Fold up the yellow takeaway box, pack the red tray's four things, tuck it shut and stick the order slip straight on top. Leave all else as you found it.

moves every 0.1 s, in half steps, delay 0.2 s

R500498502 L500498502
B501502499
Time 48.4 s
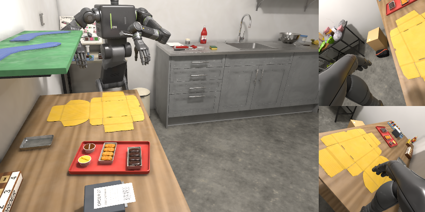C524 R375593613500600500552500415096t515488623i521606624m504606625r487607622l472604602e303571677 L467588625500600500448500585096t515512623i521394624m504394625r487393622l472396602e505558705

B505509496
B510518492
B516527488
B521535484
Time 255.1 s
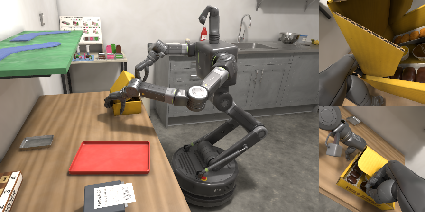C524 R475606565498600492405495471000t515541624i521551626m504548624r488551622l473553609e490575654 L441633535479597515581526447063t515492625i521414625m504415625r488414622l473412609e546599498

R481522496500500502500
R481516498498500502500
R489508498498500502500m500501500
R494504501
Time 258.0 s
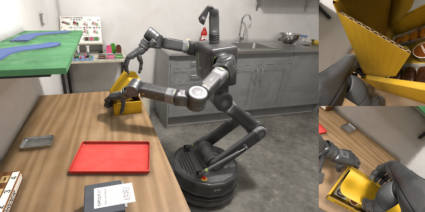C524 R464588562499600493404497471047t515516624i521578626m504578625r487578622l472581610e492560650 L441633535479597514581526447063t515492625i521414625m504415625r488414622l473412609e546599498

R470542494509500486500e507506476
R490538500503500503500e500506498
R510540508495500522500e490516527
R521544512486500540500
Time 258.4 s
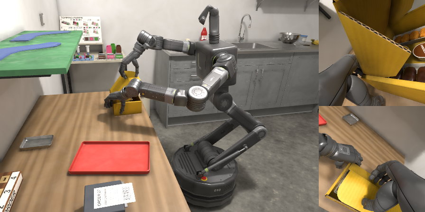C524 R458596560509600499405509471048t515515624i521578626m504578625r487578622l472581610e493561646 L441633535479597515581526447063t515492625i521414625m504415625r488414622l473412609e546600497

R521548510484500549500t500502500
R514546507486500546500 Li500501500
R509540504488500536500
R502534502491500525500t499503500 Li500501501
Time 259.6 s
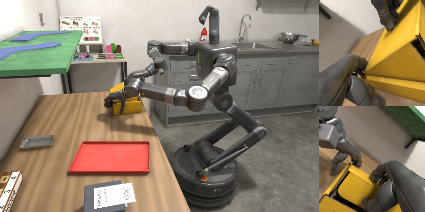C524 R461615561459590483414456473048t515515624i521578626m504578625r487578622l472581610e490573654 L441633535479597515581526447063t515492625i521414626m504415625r488414622l473412609e545599498

R507512505503500493500i501499499
R503506503503500493500t501506500 Li501502499
Ri500497500m500498500r500496500l500496500
Rt501510499i499496500m500497500l500495500
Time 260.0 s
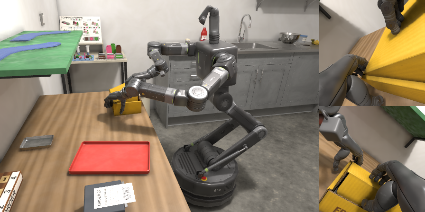C524 R463617562461591484414458473051t514513625i521579625m504581625r487578622l472581610e490574654 L441633535479597515581526447063t515492625i521414626m504415625r488414622l473412609e545599498

Rt501509499
Rr500499500
R503502503501500494500t500504500i500498500m500499500l500501500 Li500501501
R505502505504500483500t500499500i501500500m500501500r500501500 Li500500501
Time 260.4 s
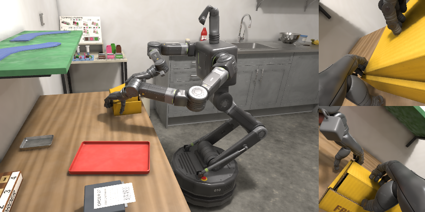C524 R463617562461591485413458473050t515514625i521578625m504580625r487576622l472576610e490574654 L441633535479597515581526447062t515492625i521415625m504415625r488414622l473412609e546600498

R506502507507500476500t500498500i500501500l500502500
R508502506508500474500t500497500i500502500m500502500r500502500l500503500e500490500
R510506506509500475500t500496500i500502500m500502500r500502500l500503500e502492498
R509506504507500478500t500496500i500503500m500502500r500503500l500504500e501496496
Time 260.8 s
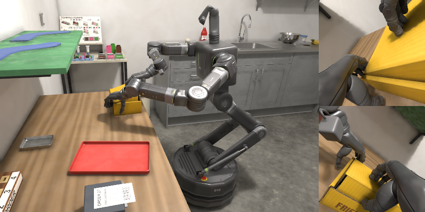C524 R464618562471595487409468471053t515513625i521580625m504583625r487578622l473578610e490573655 L441633535479597515581526447062t515492625i521414626m504415625r488414622l473412609e546600497

R509508504506500480500t500496500i500505500m500502500r500507500l500506500
R507510505505500485500m500501500
R505508503502500489500
Ri499500500l500503500
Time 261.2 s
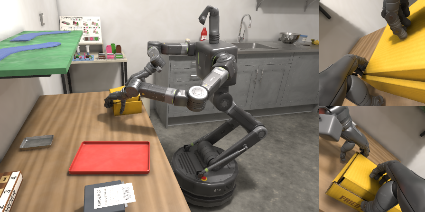C524 R466619563484598492406483470063t514509625i521585625m504588625r487583622l472584610e490572654 L441633535479597515581526447062t515492625i521415626m504415625r488414622l473412609e546600497

Ri500499500
hold
Rm500497501
hold
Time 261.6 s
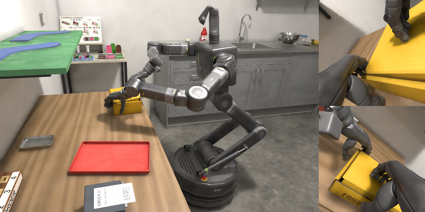C524 R466620563487599492406485470064t515508625i521585625m504588625r487586622l472588610e490573654 L441633535479597515581526447062t515492625i521415626m504415625r488414622l473412609e546599498

R503506503
R505510503m499497500
R505514503
R503512503m499496500
R503512503m500496500
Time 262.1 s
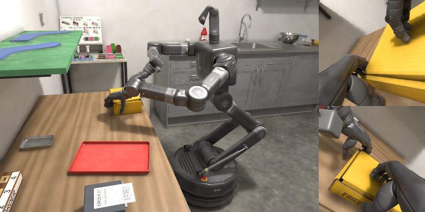C524 R466621563487599492406485470064t515507625i521585625m504588626r487586622l472588610e490574654 L441633535479597515581526447062t515492625i521415626m504415625r488414622l473412609e546599497

R503514503m500496500
R503516503m500496500
R503516503
Rm500496500
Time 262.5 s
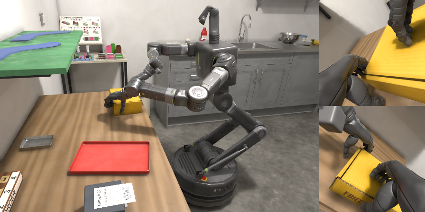C524 R466624563487599492406485470064t515507625i521585625m504588625r487586622l472588610e490575654 L442633535479597514581526447062t515492625i521415626m504415625r488414622l473412609e546599497

R505512503
Li500500499
Rm500495501
hold
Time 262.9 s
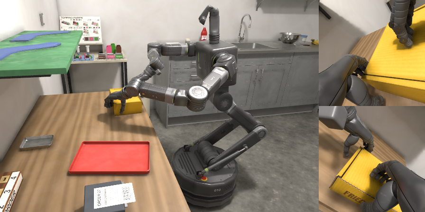C524 R466624563486599492406484470064t515507625i521585625m504587625r487586622l472588610e490575654 L442633535479597514581526447062t515492625i521415626m504415625r488414622l473412609e546599498

R503500505t500503500i500496500m500494501r500496500l500498500 L500490502t500497500i500505501m500504500r500504500l500504500
R503468512t500504500i500495500r500495500l500496500 L500468502t500491500i500510501m500509500r500509500l500509500
R499440531500500498500i500495500m500495500r500495500e496464528 L502444502t500489500i500513501m500512500r500512500l500511500
R493432569497496505500t500504500i500495500m500495500r500495500l500497499e493460571 L510432498500498502500t500489500i500507500m500510500r500511500l500510500
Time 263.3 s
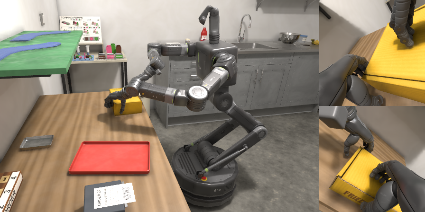C524 R467623564487599492406485470058t515510625i521582625m504584625r487583622l473585610e490575655 L441632535479597515581526447055t515489625i521419626m504419625r488418622l473417609e545599497

R490452609496494511500t500504500i500495500m500495500r500495500l500497500e494472612 L520432496501496504500t500497500i500499500m500505500r500505500l500504500
R490470627495492513500t500504500i500495500m500495500r500495500l500496500 L530436489501492506500t500497500m500503500r500503500l500503500
R488478630495492513500t500504500i500495500m500495500r500495500l500495500 L541442483501490506500i500504500m500501500
R486480628496492511500t500504500i500495500m500495500r500494500 L554452474504486507500t500499500i500502500l500499500
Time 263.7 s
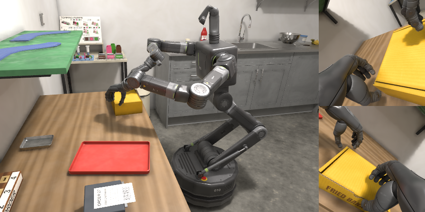C524 R464613582481598489408479467048t515514625i521576625m504578625r487577622l473581609e489569675 L444619534476596514582528449040t515480625i521424626m504428625r488428622l473426609e548594494

R488480628496492511500t500504500i500495500m500495500r500494500l500496500e540498641 L563460469504484509500t500499500l499500500
R488478628495492513500t500505500i500495500m500495500r500494500l500495500e554498641 L569468468505482511500t500498500i500502500l500501500
R488478628495492513500t500505500i500495500m500495500r500494500e569502640 L573470467505482513500l500501500
R486480630495492513500t500505500i500495500m500495500r500494500l500496500e584508635 L575476467505482511500
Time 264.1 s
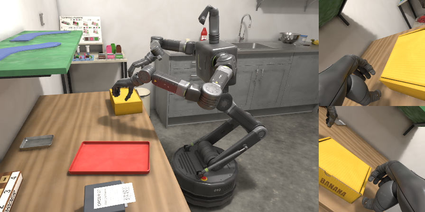C524 R462609607473595485412469463037t515519625i521570625m504572625r487569622l473575609e496569703 L455610527468594514584535459036t515479625i521426626m504429625r488429622l472426609e562591485

R486480630496492511500t500505500i500495500m500495500r500494500l500495500 L572474465505482511500
R486480630496492511500t500506500i500495500m500495500r500494500 L570474466505482511500
R486482630495492513500t500506500i500495500m500495500r500494500l500495500 L569476468505482511500
R486480630495492513500t500506500i500495500m500495500r500494500l500495500 L567476469504484509500
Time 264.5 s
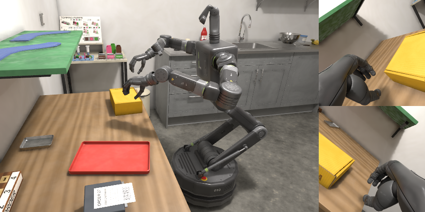C524 R459605632466592480418461459025t515525625i521564625m504565625r487562622l473570609e515571729 L469606520459590512586543471034t515477625i521429626m504429625r488429622l472427609e581586479

R487480626495494513500t500506500i500495500m500495500r500494500l500495500 L561478472504484509500
R488480620494494512500t500506500i500494500m500495500r500494500l500495500 L555480473504486507500
R488484611496494511500t500506500i500494500m500495500r500494500l500495500 L548482477502488508500
R489484597496494509500t500506500i500494500m500495500l500495500 L542484478502490508500
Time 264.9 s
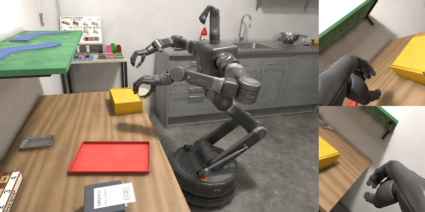C524 R456601657459588475424452457011t515532625i521558626m504559625r487555622l473563609e539573744 L481601514451587510585549482034t515477625i521429626m504429625r488429622l472427609e598578478

R490488574498496509500t500506500i500495500m500494500l500495500 L533488484503492505500
R493492543t500506500m500494500l500495500 L520492489
Rt500505499m500498499l500494500 L507498496500498500500
Rt501511496i499494497m500497498
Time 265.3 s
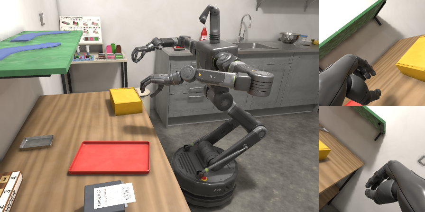C524 R454598672455585472428447455000t515539625i521552626m504552626r487550622l472557609e551574748 L488598511447585508584553488034t515477625i521429626m504429625r488429622l472427609e608572479

Rt502518493i499490496m500496498
Rt502518492i499489495m501495498 L498498500
Rt501508498i499494498m500498500
Rt501501500i499496499m500500501
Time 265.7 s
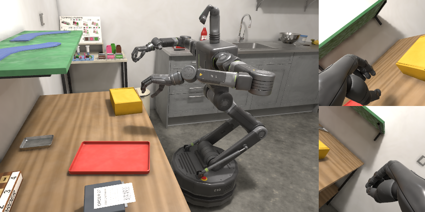C524 R454599672455585473428447455000t515544623i522552626m504550624r487550622l472553609e551574748 L488599511448585507584553488034t515477625i521429626m504429625r488429622l472427609e608572479

R500500498i499497499
Rt501501499i500497499
R500502498t500501499i500498499
hold
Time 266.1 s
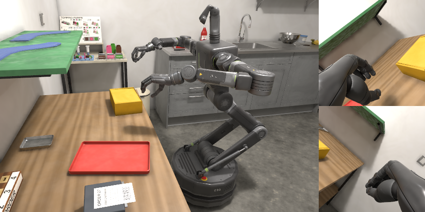C524 R454599672455585473428447455000t514541624i521550626m504550625r487550622l472553609e551574748 L488599511448585507584553488034t515477625i521429626m504429625r488429622l472427609e608572479

Rt501504499
hold
B500501500
Rt501504499 B501509501
Rt501503499 B503523503
B505539506
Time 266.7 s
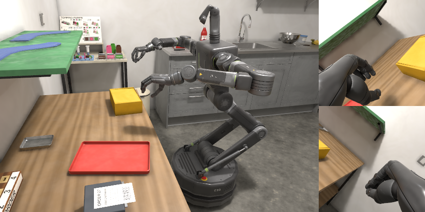C524 R454599672455585472428447455000t514540624i521549625m504550625r487550622l472553609e551574747 L488598511448585507584553488034t515477625i521429626m504429625r488429622l472427609e608572478

R501494485 B507551507
Rm500500499 B507556508
R499498496500500500500t501504498 B507556508
B506550507
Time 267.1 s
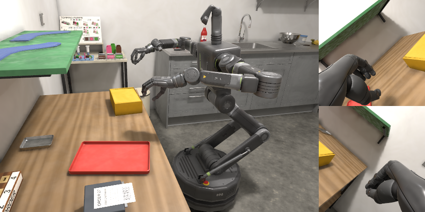C524 R455599652455585472429447454000t514540624i521549625m504550625r487550622l472553609e550574727 L491599491447585506584553489034t515477625i521429626m504429625r488429622l472427609e612572459

Ri501501500 B506540505
B504526504
B502512502
Ri500501500
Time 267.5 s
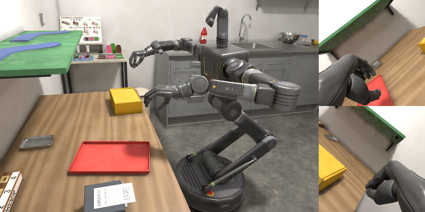C524 R456598628456585471430447453000t514540624i521549625m504550625r487550622l472553609e550574709 L495599469447585506584553491034t515477625i521429626m504429625r488429622l472427609e616572441

hold
hold
hold
hold
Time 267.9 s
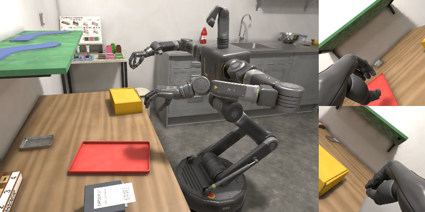C524 R455599629456585470429447453000t514540624i522549625m504550625r487550622l472553609e550574708 L495598469447585505584553491034t515477625i521429626m504429625r488429622l472427609e616572441

hold
hold
Rt500504499
hold
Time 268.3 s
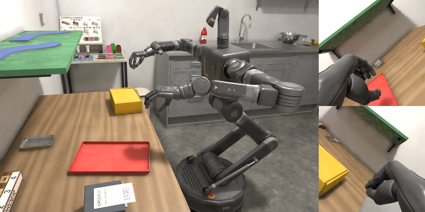C524 R455599627456585471430447453000t514540624i522549625m504550625r487550622l472553609e549574708 L496599468447585505584553491034t515477625i521429626m504429625r488429622l472427609e616572441

Ri500502500
R500500500 L500500500
R498514500e498510500 L498514500e498508500
R498532500500500498500t501503499e496526499 L498532498e496518499
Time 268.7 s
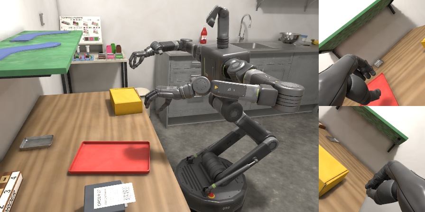C524 R455599628456585470430447453000t513540624i521549625m504550625r487550622l472553609e549574708 L496599468447585505584553491034t515477625i521429626m504429625r488429622l472427609e616572441

R498548498e496538499 L498550498502500498500e496522499
R498548498e498540500 L498550498e498518500
R500538500i501502500e500536502 L500538500500500500500e498510502
R502520502500500502500e504530501 L502518502e501502506
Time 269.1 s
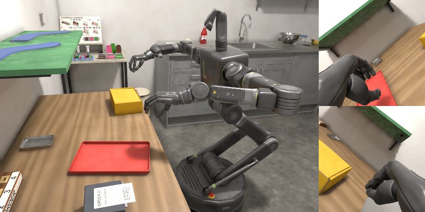C524 R455607627457585470429448453000t514540624i521549625m504550625r487550622l472553609e549580708 L495607468448585506585552491034t515477625i521429626m504429625r488429622l472427609e616575441

R504502501e504516501 L505500503498500502500e504494507
hold
R502494500
hold
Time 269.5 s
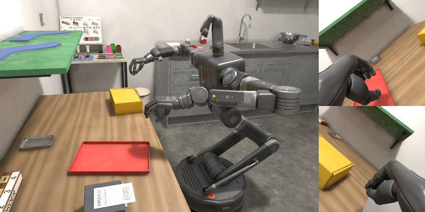C524 R455610628456585471429447453000t514540624i522549625m504550625r487550622l472553609e549584708 L495609468447585505584553491034t515477625i521429626m504429625r488429622l472427609e616575441

Re502470498
hold
hold
R473506469508488492500 L502506463501496504500
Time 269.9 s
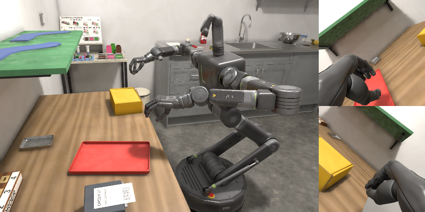C524 R455608628456585470430447453000t514540624i522549625m504550625r487550622l472553609e550580708 L495608468447585505584553491034t515477625i521429626m504429625r488429622l472427609e616574441

R445490437517474486500 L503498421498492511500
R427488404524462478500 L503500387500488516500
R423486394525458476500 L503502378500486518500
R425484394526458478500e342524382 L506502374500486518500
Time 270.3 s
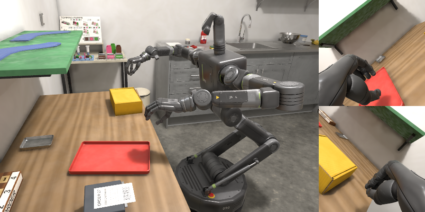C524 R447609618468591473433458439000t514540624i522549625m504550625r487550622l472553609e532588701 L496609456442581502581558494034t515477625i521429626m504429625r488429622l472427609e619570442

R433486404524462480500e366498377 L507500375498486519500
R445488420521468483500 L508500373498484519500
R458492440517474486500 L507500377498484519500
R476494466 L507498377498486519500
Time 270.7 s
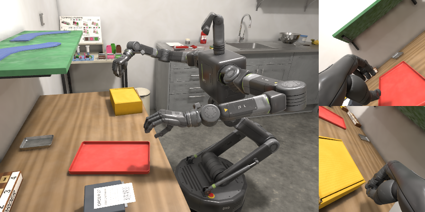C524 R434607599489598482448479417000t514540624i522549625m504550625r487550622l472553609e504590678 L496610430432573496573568502034t515477625i521429626m504429625r488429622l472427609e621573443

R492496490504496499500 L507498377498486519500
L507498377498486519500
L505500378498484519500
L503504378498484519500
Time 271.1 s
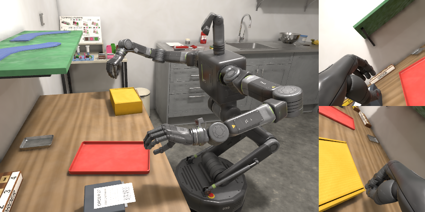C524 R431606594493599486453485413000t514540624i522549625m504550625r487550622l472553609e499589670 L497610405424564489563577508034t515477625i521429626m504429625r488429622l472427609e617578441

L498514384498486517500
L488540408497488513500
L477562442498492509500
Rt501504499 L473566471
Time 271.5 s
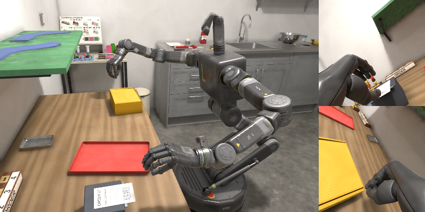C524 R431606594492599486453484413000t514540624i522549625m504550625r487550622l472553609e499589671 L496613382418555481553584512034t515477625i521429626m504429625r488429622l472427609e607588439

L479554488
L489530498
Ri500501500 L496510501
L500498502
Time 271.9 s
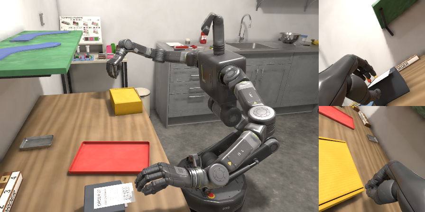C524 R431606594492599486453484413000t514540624i522549625m504550625r487550622l472553609e499589671 L492625378418553480552585513034t515477625i521429626m504429625r488429622l472427609e597597439

hold
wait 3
R501496504 L502494502
hold
Ri500502500
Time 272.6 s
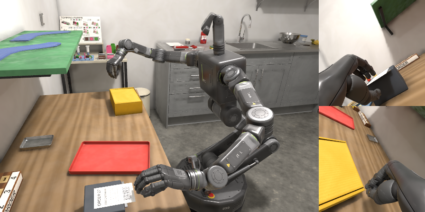C524 R431606594492599486453484413000t514540624i522549625m504550625r487550622l472553609e499589671 L491625378418553480552585513034t515477625i521429626m504429625r488429622l472427609e597598439

hold
hold
Rt500503499e494512499 L492494500t500494500i500507500m500505500r499505500l500505500e495512497
L483492498
L474492496t500494500i500507500m500505500r500505500l500505500
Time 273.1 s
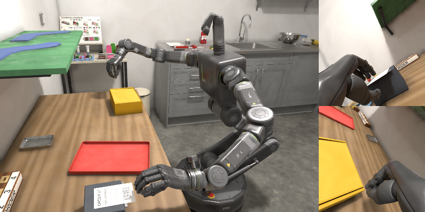C524 R431605595492599486453484413000t514540624i522549625m504550625r487550622l472553609e499589671 L491624378418553480552585513031t515476625i521430626m504430625r488430622l472428609e597598439

L472486494t500494500i500507500m500505500r500506500l500505500
R505498503 L474494496i500507500m500505500r500506500l500505500
L472498496t500495500i500507500m500505500r500506500l500506500
L481498498t500495500i500507500m500505500r500506500l500506500
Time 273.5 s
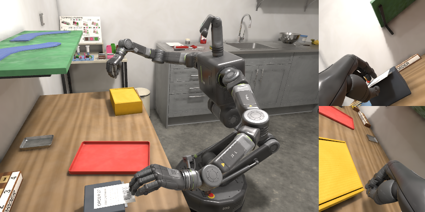C524 R431606595492599486453484413000t513540624i522549625m504550625r487550622l472553609e498590671 L486624377418553480552585513015t515469625i521440626m504437625r487437622l472435609e591601439

Lt500495499i500507499m500505500r500506500l500506500
Lt500494500i500506499m500505500r500506500l500506500
Lt500495500i500503500m500505500r500506500l500506500
L502496502t500497500m500505500l500505500
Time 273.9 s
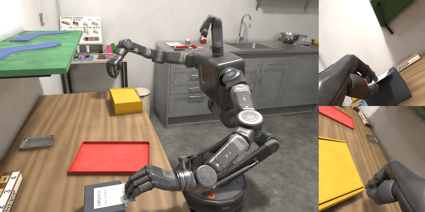C524 R431606595492599486453484413000t513540624i522549625m504550625r487550622l472553609e498590671 L483624376418553480552585513004t515463625i521447626m504443625r487445622l472442610e588602440

Lt500501499m500505500
Lt501489496i499509497m500502499r500505499l501505500
Lt502478492i499513495m500503498
Lt503471488i498516493m501504497r501505498
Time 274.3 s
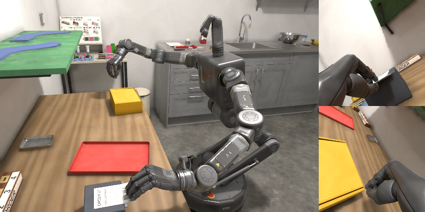C524 R431606595492599486453484413000t513540624i522549625m504550625r487550622l472553609e498590671 L483624376418553480552585513000t515463625i521448626m504447626r487449622l472448610e588602440

Lt502474489m501505497r502505498
Li499517493r502506497
hold
Li503517493
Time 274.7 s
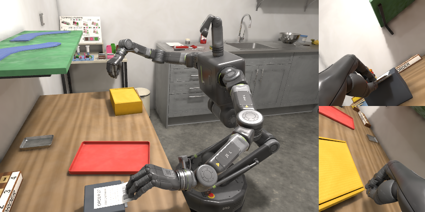C524 R431606595492599486453484413000t513540624i522549625m504550625r487550622l472553609e498590671 L483623376418553480551585512000t515459624i517448626m505447625r488449622l473451610e588602440

L500490500
L498472500
L494444499
L487412499
L479390499r500501499
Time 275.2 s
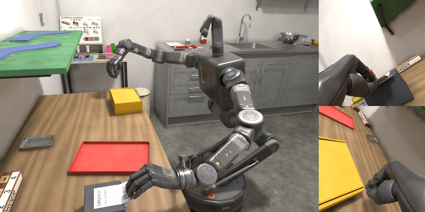C524 R431606594493599486453484413000t513540624i522549625m504550625r487550622l472553609e498590671 L482620376418553480552585513000t515458624i519448626m505448624r488451622l473451610e588599439

L472378502
L469392527
L471422570500498502500
L479460599t502478490m500506497
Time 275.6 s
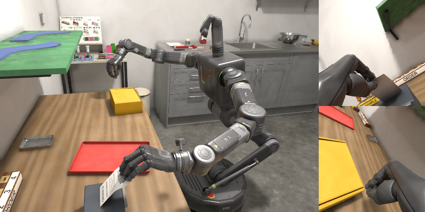C524 R431606595492599486453484413000t513540624i522549625m504550625r487550622l472553609e498590671 L478600375418553480552585513000t515457624i519448626m505447625r488454620l473451610e587591438

L487482599
L491494586
R500498502 L490498582
L489500580
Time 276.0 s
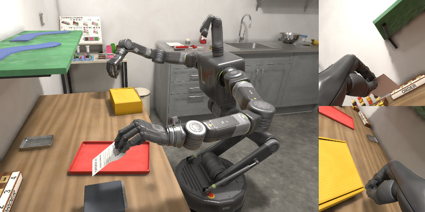C524 R431606595492599486453484413000t513540624i522549625m504550625r487550622l472553609e498590671 L474592392418553479551585514000t515457624i519448626m504447625r488453620l473451610e596591438

L491498578
L493498577
L492496590
L490496609t501479490i500518492
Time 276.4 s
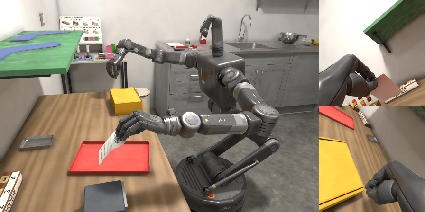C524 R431606595493599486453484413000t513540624i522549625m504550625r487550622l472553609e498590671 L472593408418553479551585514000t515457624i519448626m504447625r488453620l473451610e599598439

L487496624500498500500
L486496630
L486496630i497514494
L487498632e453554519
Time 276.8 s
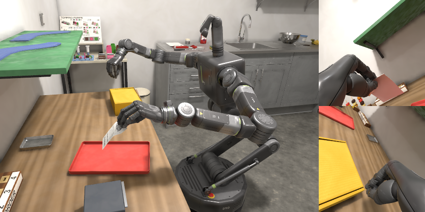C524 R431606595492599486453484413000t513540624i522549625m504550625r487550622l472553609e498590671 L469593429418553478551585514000t516458624i523449626m504446625r488453620l473451610e597608441

L485498633e442554523
L484500631500500500500t503479491i501518492e431554530
L484498631e422554538
L486498630e414552546
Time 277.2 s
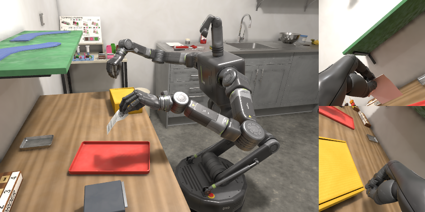C524 R431606595492599486453484413000t513540624i522549625m504550625r487550622l472553609e498590671 L466593455418553478551585514000t513457623i517448626m504446625r488453620l473451610e586619446

L486498630500500500500e408550554
L486500628500498500500e405546562
L484498631e402540573
L486498630e405534581
